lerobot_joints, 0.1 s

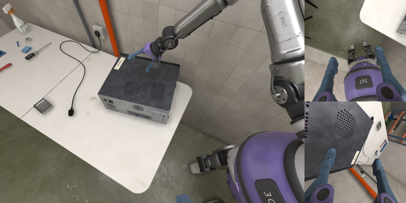R joints -14 129 -35 100 -50 1 96, 460 -655 1050, 63 -22 -74, 70 -24 67, 100. L joints 107 9 -86 86 -73 98 -101, 444 -16 1179, 0 0 -100, 0 -100 0, 100. Torso joints 302. Camera 506 -115 1571, -10 -50 -86, -98 21 0
{"right_j1.pos": -14.3, "right_j2.pos": 129.1, "right_j3.pos": -34.8, "right_j4.pos": 100.1, "right_j5.pos": -50.0, "right_j6.pos": 1.3, "right_j7.pos": 96.0, "right_grip.pos": 100, "left_j1.pos": 107.2, "left_j2.pos": 8.6, "left_j3.pos": -85.7, "left_j4.pos": 85.6, "left_j5.pos": -73.4, "left_j6.pos": 98.0, "left_j7.pos": -101.2, "left_grip.pos": 100, "t1.pos": 302.5}

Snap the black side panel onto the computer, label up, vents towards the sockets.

{"done": true}
